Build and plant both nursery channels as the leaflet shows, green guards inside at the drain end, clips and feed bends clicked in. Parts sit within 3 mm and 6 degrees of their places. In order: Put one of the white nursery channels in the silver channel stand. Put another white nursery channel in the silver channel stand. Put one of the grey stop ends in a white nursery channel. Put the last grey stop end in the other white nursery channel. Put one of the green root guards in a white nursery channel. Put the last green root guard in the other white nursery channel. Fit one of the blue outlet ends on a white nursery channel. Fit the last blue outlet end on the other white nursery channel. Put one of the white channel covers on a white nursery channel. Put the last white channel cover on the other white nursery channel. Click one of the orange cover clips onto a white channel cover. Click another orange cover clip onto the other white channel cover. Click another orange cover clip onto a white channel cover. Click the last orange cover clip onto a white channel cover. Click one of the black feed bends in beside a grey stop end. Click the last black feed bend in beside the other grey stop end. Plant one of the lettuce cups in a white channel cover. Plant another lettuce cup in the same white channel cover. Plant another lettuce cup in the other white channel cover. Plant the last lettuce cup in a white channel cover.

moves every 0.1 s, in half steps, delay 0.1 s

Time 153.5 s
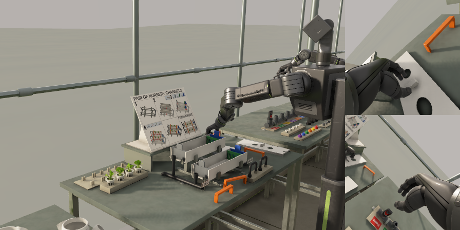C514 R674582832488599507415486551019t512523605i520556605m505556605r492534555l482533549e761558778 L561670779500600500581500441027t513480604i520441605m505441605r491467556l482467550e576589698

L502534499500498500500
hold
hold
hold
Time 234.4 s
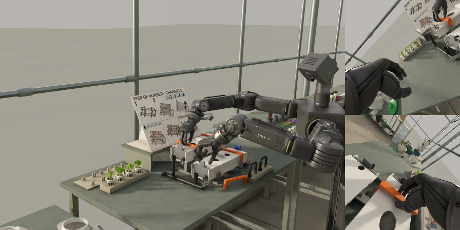C514 R519644680496600498433496426016t512525604i520554605m505554605r491536547l482535543e601599734 L532624572488599507586514450027t513480604i520441605m506441605r492466555l482467550e622599523

R505478504t501499500i500501500m500501500r500500503l500498502e496486488
R509478510r500499503l501498505e499484497
R516484516i500501500m500501500r501498505l500499503
R520494522t500499500r500499503
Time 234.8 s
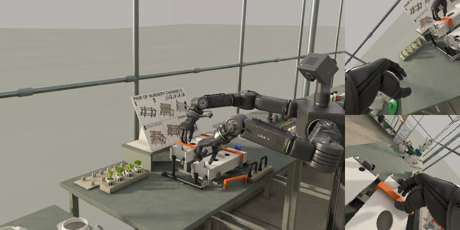C514 R519641680499600498434498425019t512523604i520555605m505555605r491536549l482534545e601597733 L532624572488599507586514450027t513480604i520441605m506441605r492466555l482467550e622599523

R517504518r500501503l500500501
R511512510r500500502
R505520504l501500501
R502524501l501500501
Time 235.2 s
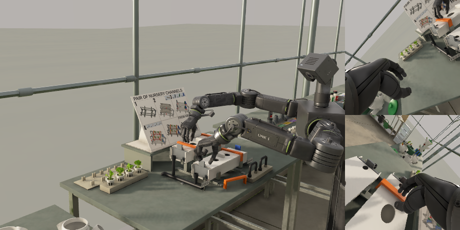C514 R522641683499600498434498425020t512523604i520556605m505556605r491535553l481534548e603597736 L532624573488599507586514450027t513480604i520441605m506441605r492466555l482467550e622599523

R502526501r500500501l500500501
R503534503m500501501l500500501
Ri500502501r500499501l500500501
Ri501503502m501502502
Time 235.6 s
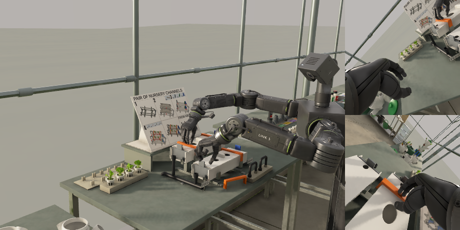C514 R522642683497600497434496425019t512522604i520554604m505555604r492534555l482534549e603599736 L533624572488599507586514450027t513480604i520441605m506441605r492466555l482467550e621599523

R503520505
R503510505i501504502m501503502
R503498503m501503502
R502490501i500504502
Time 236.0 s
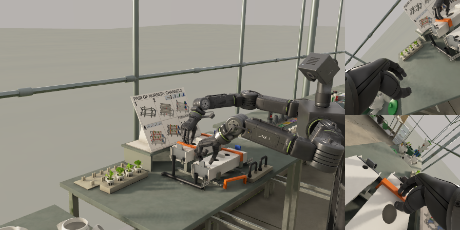C514 R522642683497600497434496425020t512522604i520555605m505555605r492533555l482533549e603599736 L533624572488599507586514450027t513480604i520441605m506441605r492466555l482467550e621599523

R496486492
R491486484m500502501 L504496501
R489494482i500499499m499500499
R490508486i500498499m499499499
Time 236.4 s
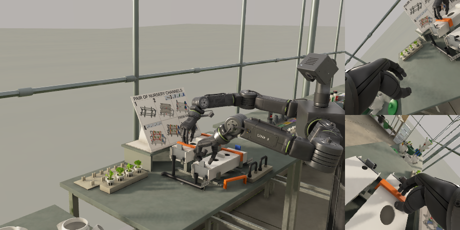C514 R521641682499600498434498425023t512522604i520559607m506558606r492533555l482533549e602598735 L532624573488599507586514450027t513480604i520441605m506441605r492466555l482467550e622599523

R494518492i500498499
R499522497m500499500
R502516501
Re496496494
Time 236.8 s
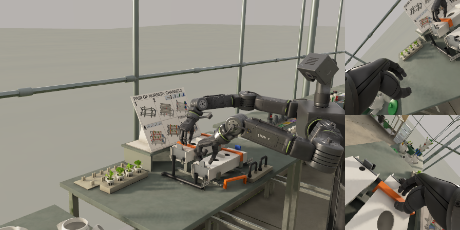C514 R519643680499600498434498425021t512522604i520557605m505557605r492533555l482533549e600599732 L532624572488599507586514450027t513480604i520441605m506441605r492466555l482467550e622599523

hold
hold
hold
hold
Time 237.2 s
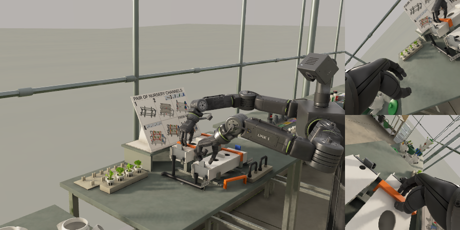C514 R519644680499600498434498425021t512522604i520556605m505556605r492533555l482533549e600598732 L532624572488599507586514450027t513480604i520441605m506441605r492466555l482467550e622599523

Rt500504500i500495500m500495500l501499501
hold
Rt500504500i500495500m500495500
Rt500504500i500499500m500499500
Rt500499500i500498499m500499499
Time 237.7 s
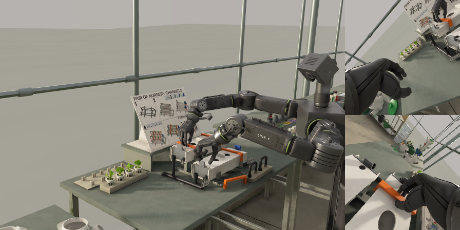C514 R519644680499600498434498425014t512526604i520553606m505553606r492533555l482533550e600598732 L532624572488599507586514450027t513480604i520441605m506441605r492466555l482467550e622599523

Rt501510497i499493498m500494497r500501499l500500499
Rt502521492i498488496m499488495r500500498l500500498
Rt503527487i497485494m499485493r500500497
Rt503526488l501500498
Rt504526488i498485494r500500498l501500498
Ri498485494r500500498
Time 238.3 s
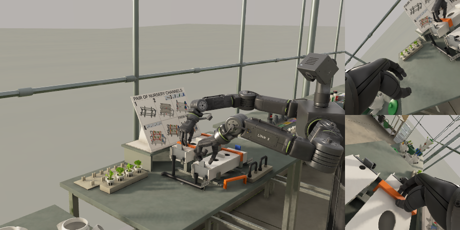C514 R519644680499600498434498425010t512528604i519551605m505551605r492533553l483533548e600598732 L532624572488599507586514450027t513480604i520441605m506441605r492466555l482467550e622599523

Rr500500498l500500498
Rt503525489i497486495r500500498l500500498
Rt503524490m499487494r500500498
Rt502522490i498487495m499488494r500500498l500501498
R503496503t502521491m500488495r500501498
R503494503t502520492i497488496m500489495
R503492503l500501499
Rr499501499
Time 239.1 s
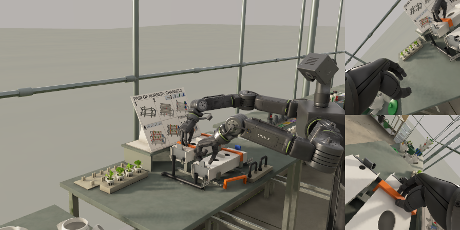C514 R519644680499600498434498425010t512528604i519551606m505551605r492534548l482534543e600598732 L532624572488599507586514450027t513480604i520441605m506441605r492466555l482467550e622599523

Rt502519493i499489496
Rt502518493m500490496r500501499l500501499
Rr500501499
hold
Rt501517494i498490496r500501500
hold
Rt501509497i499495498m500495498
R503496503t500501500i500500501m500500501r500499500
Rt500499500i500501500m500501500
Rt500499500i500501500m500501500
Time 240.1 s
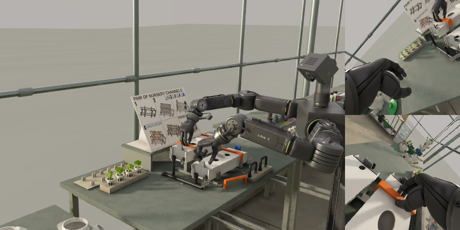C514 R519644680499600498434498425012t513527604i520552606m505552606r492536547l482535542e601598732 L532624572488599507586514450027t513480604i520441605m506441605r492466555l482467550e622599523

R502500501t500498500i500501499m500502499
R502500501t500497500i500502500m500502499
Rt500494500i500507499m500506499r500500501l500498502
Ri499506500r500499505l500498504
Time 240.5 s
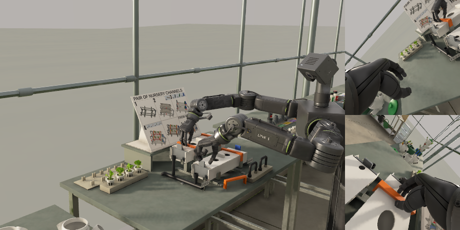C514 R519644680499600498434498425017t513525604i521554606m505554606r492535547l482535542e600598732 L532624572488599507586514450027t513480604i520441605m506441605r492466555l482467550e622599523

Ri499503500m500503500r500499504l500499503
Rl501499505
Rr500501503
hold
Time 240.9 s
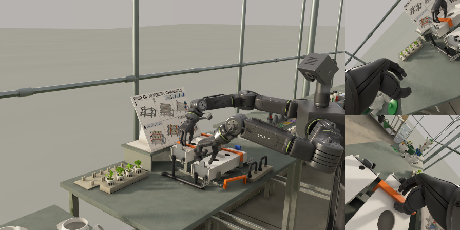C514 R519644680499600498434498425026t513520604i520559606m505559605r492534551l482533547e600598732 L532624572488599507586514450027t513480604i520441605m506441605r492466555l482467550e622599523

R506486500500498500500t500497501i500503500m500503500r500500503
R512464496t500497501l500500501
R536452482500488500500t500498500m500502500
R569458460500474500500r500500501
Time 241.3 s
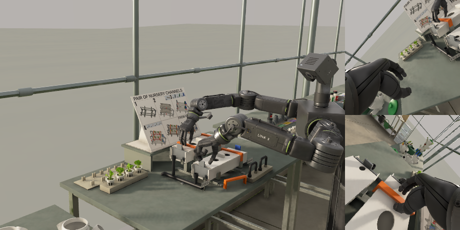C514 R519642680499600498435498424031t512517605i520561606m505561606r492534554l482533549e600598732 L532624572488599507586514450027t513480604i520441605m506441605r492466555l482467550e622599523

R598478442500456500500
R614500433500440500500e511510523
R619516430500428500500e504520512
R619528429499422497500e499524502
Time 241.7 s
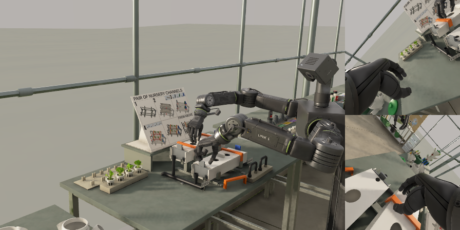C514 R532637671499600499452498412032t512517605i520562606m505562606r492534555l482533550e603596736 L532624572488599507586514450027t513480604i520441605m506441605r492466555l482467550e622599523

R619534429499420497500
R617538428499420497500
R617544430501420498500
R612552432500420500500
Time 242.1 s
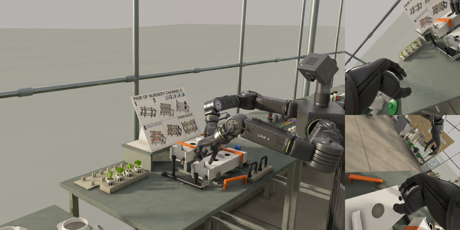C514 R554643657500600498500498400032t512517605i520562606m505562606r492534555l482533550e602602735 L532624572488599507586514450027t513480604i520441605m506441605r492466555l482467550e622599523

R603562438500426500500e481544462
R593574445499434497500e483548458
R574580457499450497500e487548464
R549580472499470497500e491544471
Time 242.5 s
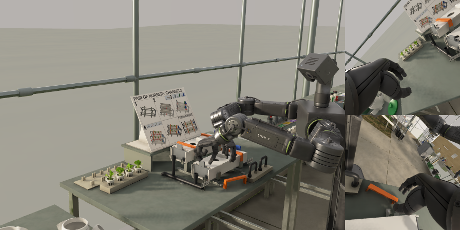C514 R569652648500600499537499407032t512517605i520562606m505562606r492534555l482533550e599607730 L532624572488599507586514450027t513480604i520441605m506441605r492466555l482467550e622599523

R528570486500484500500
R512552496
R506532500500498500500
hold
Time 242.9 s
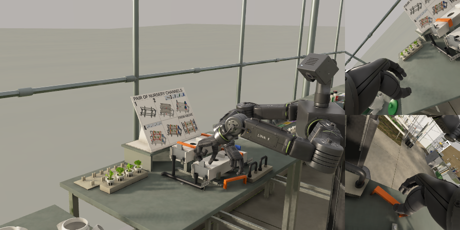C514 R575665644501600499550498414032t512517605i520562606m505562606r492534555l482533550e598614726 L532624572488599507586514450027t513480604i520441605m506441605r492466555l482467550e622599523

hold
hold
hold
R501516503
R502532501499502502500
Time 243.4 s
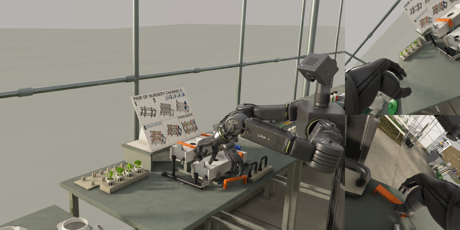C514 R575666644501600499550498414032t512517605i520562606m505562606r492534555l482533550e598615726 L532624572488599507586514450027t513480604i520441605m506441605r492466555l482467550e622599523

R502536501
R502528501
R502516501
hold
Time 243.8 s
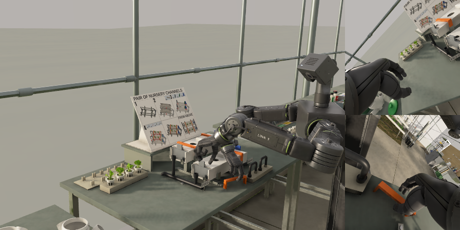C514 R575672644501600499549498413032t512517605i520562606m505562606r492534555l482533550e599618726 L532624572488599507586514450027t513480604i520441605m506441605r492466555l482467550e622599523

hold
hold
Rt500503500i500496500m500497500
Rt500509500i500490500m500491500
Rt500503500i500497500m500498500
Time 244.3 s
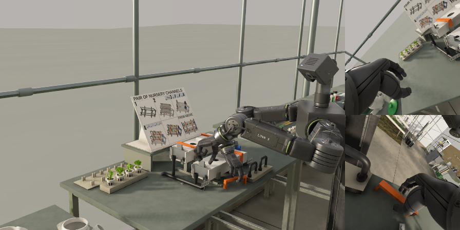C514 R575673644500600499549498413028t512519605i520560606m505560606r492534555l482533550e599619726 L532624572488599507586514450027t513480604i520441605m506441605r492466555l482467550e622599523

Rt501508498i500495498m500496498r500500499l500500499
Rt500503500i500495500m500495500r500499500l500501500
Rt500503500i500495500m500495500l500500501
Rt500501501m500496501r500500501l500500501
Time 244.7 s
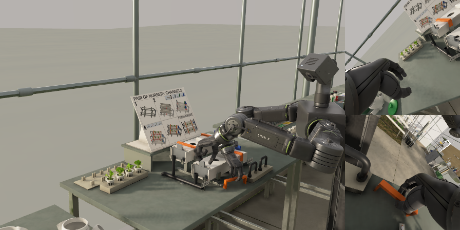C514 R575673644500600499549498413016t513526604i520553605m505555605r492534555l482533549e599618726 L532624572488599507586514450027t513480604i520441605m506441605r492466555l482467550e622599523

Rt500503499m500499499
Rt501510497i499496498m500497498r500501498l500500498
Rt501516494i499493497m500494496r500500497l501500498
Rt501516494i499492497m500493497l501500498
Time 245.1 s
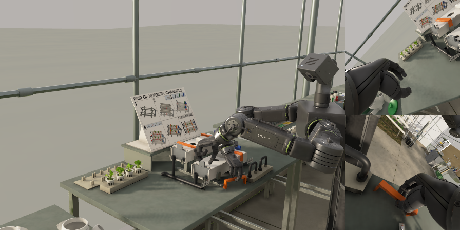C514 R575673644500600499549499413013t513526604i520551605m505552605r492534555l482533550e599618726 L532624572488599507586514450027t513480604i520441605m506441605r492466555l482467550e622599523

Ri499491497m499492497r500500498l501500498
Rr500500498
Rr500500498l500500498
Rt502515495r500500498l500500498
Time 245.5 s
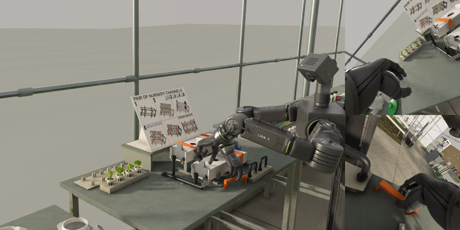C514 R575673644500600499549498413011t513527604i520551605m505551605r492534552l483533547e599619726 L532624572488599507586514450027t513480604i520441605m506441605r492466555l482467550e622599523

hold
Rr499500498l500500498
R501484503
R501456503500504500500
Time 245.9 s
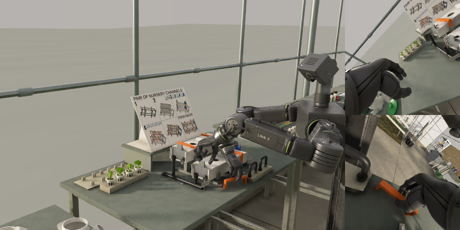C514 R575673644500600499549498413011t513527604i520551605m505551605r492534549l482533545e599618726 L532624572488599507586514450027t513480604i520441605m506441605r492466555l482467550e622599523

R499422504500516500500m500493497r500501498l500501499e501454517
R498394506500536500500e506436532
R492380506498556499500e513422542
R486378510498568499500e519416544
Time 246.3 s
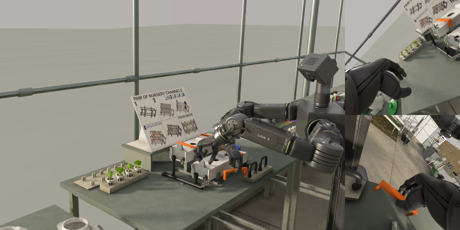C514 R574660644500600499538499408011t513527604i520551605m505551605r492534548l482534544e599612728 L532624572488599507586514450027t513480604i520441605m506441605r492466555l482467550e622599523

R477386513498574499500e521418539
R464394519498574499500e523416531
R450408523498572499500
R437426529498570499500
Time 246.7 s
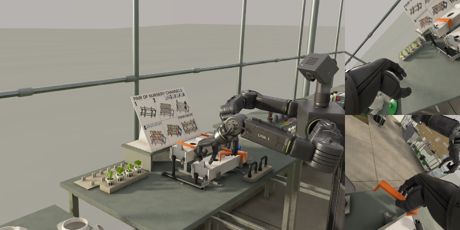C514 R569641646499600498497498400011t513527604i520551605m505551605r492534548l482534543e602598735 L532624572488599507586514450027t513480604i520441605m506441605r492466555l482467550e622599523

R427450534500568500500
R414474541499570502500
R412500542499566502500
R417526539499562502500e500484494
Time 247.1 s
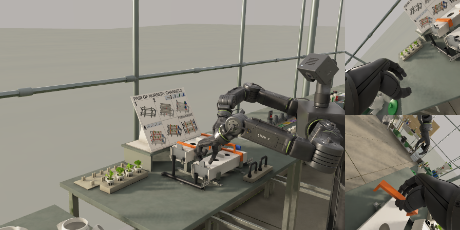C514 R556633652499600498458498409011t513527604i520551605m505551605r492534547l482534543e605589737 L532624572488599507586514450027t513480604i520441605m506441605r492466555l482467550e622599523

R436548533499548502500
R459562522499534502500
R479560512501518503500
R494548506
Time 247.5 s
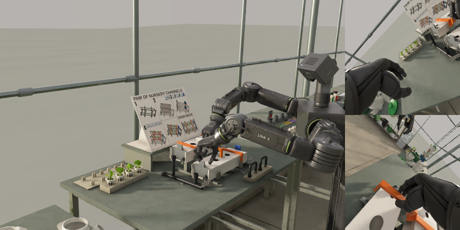C514 R545642657498600498434497425011t513527604i520551605m505551605r492534547l482534543e605589736 L532624572488599507586514450027t513480604i520441605m506441605r492466555l482467550e622599523

R499530502
hold
hold
hold
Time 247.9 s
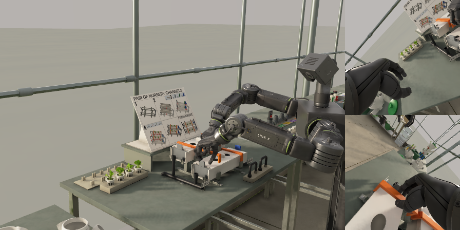C514 R545646657497600499434497425011t513527604i520551605m505551605r492534547l482534543e604590736 L532624572488599507586514450027t513480604i520441605m506441605r492466555l482467550e622599523

R503500503
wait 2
R502508501500502500500
R503516499501502498500
R503524499
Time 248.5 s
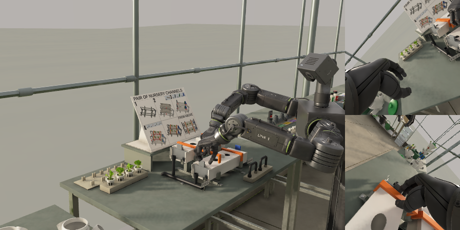C514 R545647657497600499433497426011t513527604i520551605m505551605r492534547l482534543e604590736 L532624572488599507586514450027t513480604i520441605m506441605r492466555l482467550e622599523

R502526501
R501530503
R503534503
R504534501
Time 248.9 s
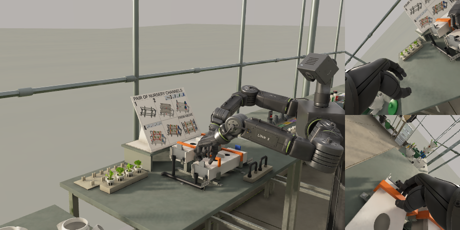C514 R545651657498600499433498426011t513527604i520551605m505551605r492534547l482534543e603593735 L532624572488599507586514450027t513480604i520441605m506441605r492466555l482467550e622599523

R504530501e496508494
R502518501e496506494
Re499500497
hold
